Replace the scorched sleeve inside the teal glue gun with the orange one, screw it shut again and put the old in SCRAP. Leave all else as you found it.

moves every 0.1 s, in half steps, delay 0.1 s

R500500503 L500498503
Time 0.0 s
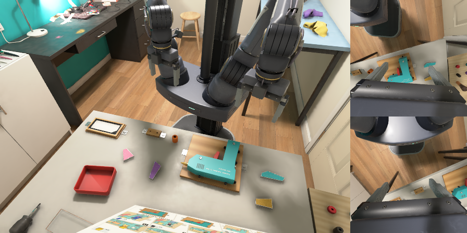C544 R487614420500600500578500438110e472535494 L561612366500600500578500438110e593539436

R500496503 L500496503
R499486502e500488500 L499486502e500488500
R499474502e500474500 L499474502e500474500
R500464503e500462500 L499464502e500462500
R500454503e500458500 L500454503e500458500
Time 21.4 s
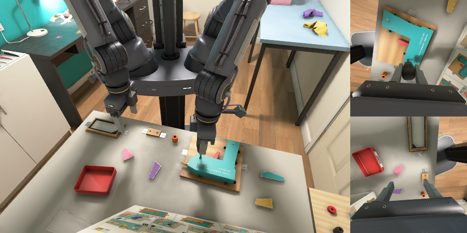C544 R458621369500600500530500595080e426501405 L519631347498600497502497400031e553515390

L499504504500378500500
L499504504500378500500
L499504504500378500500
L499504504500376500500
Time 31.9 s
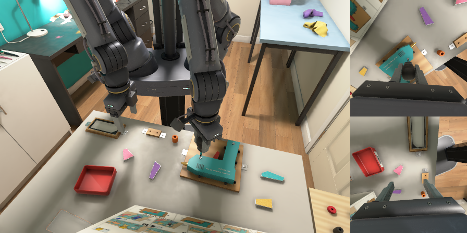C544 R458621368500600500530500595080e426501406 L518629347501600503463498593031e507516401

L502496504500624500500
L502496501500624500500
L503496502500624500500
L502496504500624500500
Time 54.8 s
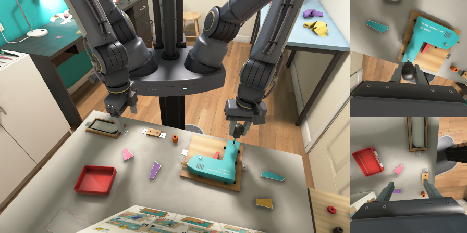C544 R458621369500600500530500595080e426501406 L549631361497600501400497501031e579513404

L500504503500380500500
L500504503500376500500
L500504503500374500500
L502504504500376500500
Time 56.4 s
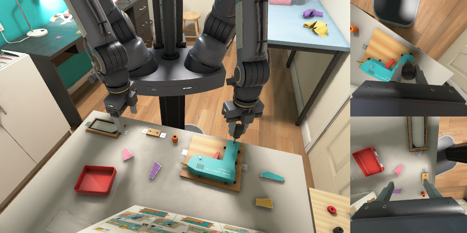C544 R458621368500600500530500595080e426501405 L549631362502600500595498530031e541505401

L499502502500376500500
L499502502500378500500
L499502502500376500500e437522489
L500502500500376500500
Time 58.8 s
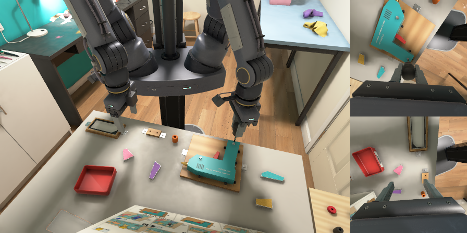C544 R458621368500600500530500595080e426501405 L549629362501600502499498600031e524507402

L502496504500622500500
L502496504500622500500
L500496503500622500500
L502496501500624500500
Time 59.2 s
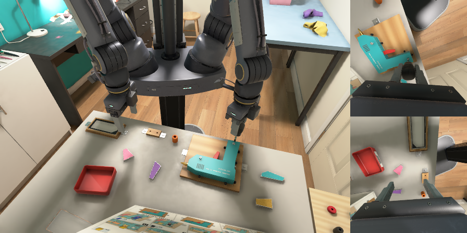C544 R458621368500600500530500595080e426501405 L549628362503600501570498571031e536504404

L503496502500624500500e549496505
L503496502500626500500
L502496501500624500500
L501496498500622500500
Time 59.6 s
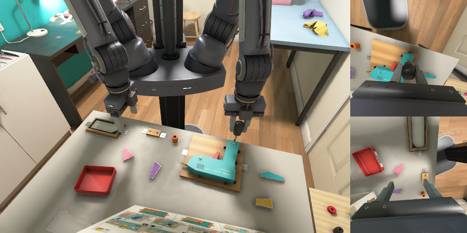C544 R458621368500600500530500595080e426501405 L549628362502600498598498478031e547502405

L503496500500624500500
L500496500498626499500
L500496500498624499500
L500496500500624500500
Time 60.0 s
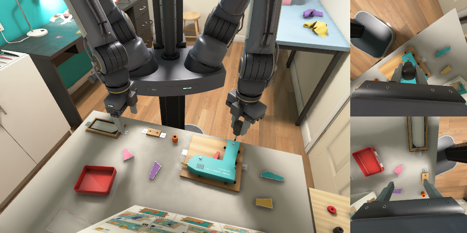C544 R458621368500600500530500595080e426501405 L550627362500600497544498410031e558503406

L500496500500622500500
L498496499500624500500
L497496500500626500500e534512501
L499496502500624500500
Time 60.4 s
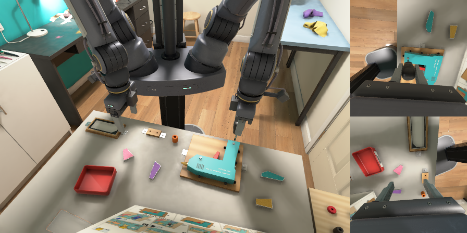C544 R458621368500600500530500595080e426501405 L550627361498600498458498409031e568506407

L499496502500624500500
L499496502500598500500
L499498502499548502500
hold
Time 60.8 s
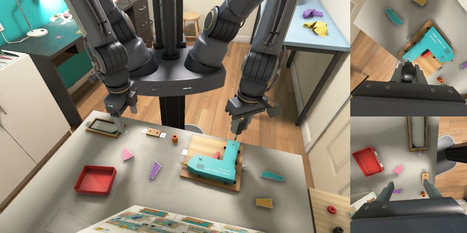C544 R458621368500600500530500595080e426501406 L549626361498600500404498471031e575508407

hold
L499498502
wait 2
L497498500
hold
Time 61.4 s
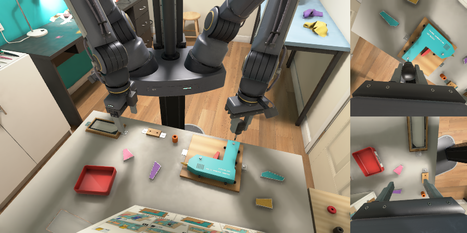C544 R458621368500600500530500595080e426501406 L549626361497600500403497476031e575509407

L498498503
hold
hold
L500508500498502499500
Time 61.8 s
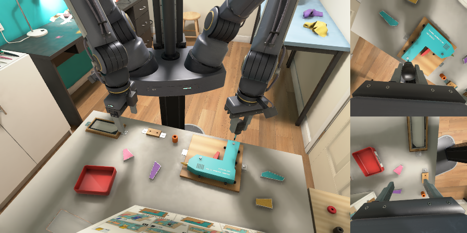C544 R458621368500600500530500595080e426501405 L549626361497600500403497476031e575509407

L502518501
L500522503
L500518503
L499512502
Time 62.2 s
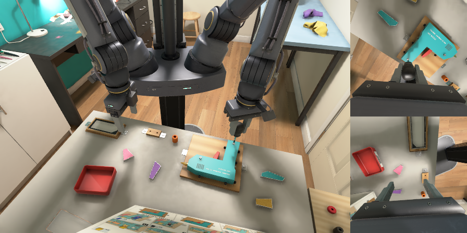C544 R458621368500600500530500595080e426501405 L549630361497600500403497477031e575510405

L499510502500492500500
L499506502500450500500
L500504503500404500500
L500504503500378500500
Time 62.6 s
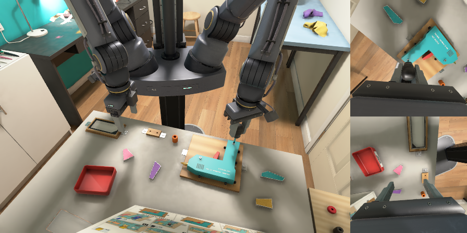C544 R458621369500600500530500595080e426501405 L549631361498600499410498456031e574510403

L500504503500374500500
L500504503500372500500e448486492
L499504504499374502500
L499504504499374502500
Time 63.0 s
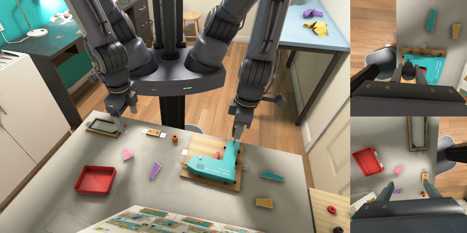C544 R458621369500600500530500595080e426501405 L550631361499600498478498402031e565507403

L499504504500374500500
L499504504500376500500
L498502503500376500500
L498502503500374500500
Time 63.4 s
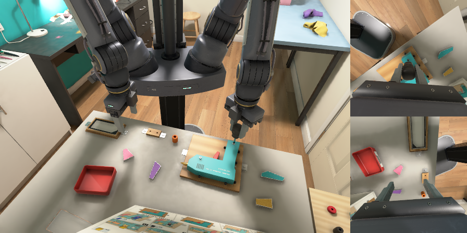C544 R458621368500600500530500595080e426501405 L550631362501600498563497422031e555505403

L498502503500374500500e439502490
L498502503500374500500
L498502503499372502500
L498502503499374502500
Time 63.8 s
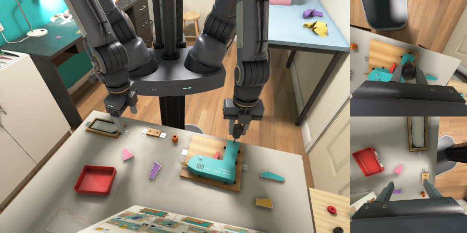C544 R458621368500600500530500595080e426501405 L549631362503600500600497500031e543505402

L496502502500372500500
L497502500500376500500e436518488
L497502500500376500500
L497502500500374500500
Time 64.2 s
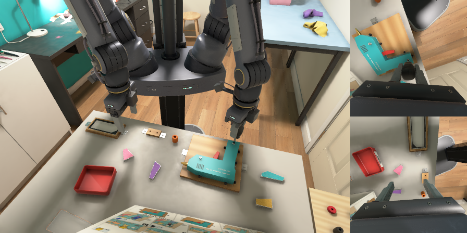C544 R458621368500600500530500595080e426501405 L549631362502600501562498578031e531506401

L497502500500374500500
L500502500499376502500
L500502500499374502500
L500502500500374500500
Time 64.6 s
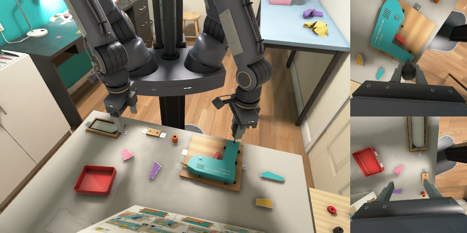C544 R458621368500600500530500595080e426501405 L549631362500600502488498599031e521510399

L500502500501374498500
L500502500500372500500e443538491
L500502500500374500500
L502502501500374500500
